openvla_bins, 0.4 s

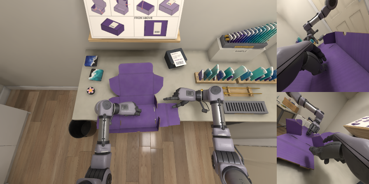R 216 52 793, -49 25 83, -86 -30 -42, 10, tips 58 44 116, 27 111 122, 5 26 98, -11 38 59, -27 36 55. L -15 139 796, 42 31 85, -90 21 38, 9, tips 16 -37 122, 22 -61 125, 5 -61 125, -11 -40 66, -27 -38 60. Base. Head 0 69. Camera 1661, 0 -36 -93

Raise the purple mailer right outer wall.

130 137 128 130 130 135 39 138 130 122 129 138 121 128 128 123 128 128 128 128 128 128 128 128 128 128 128 128 120 128 128 128 128 128 128 128 128 128 128 128 128 128 128 128 128 128 128 128 128
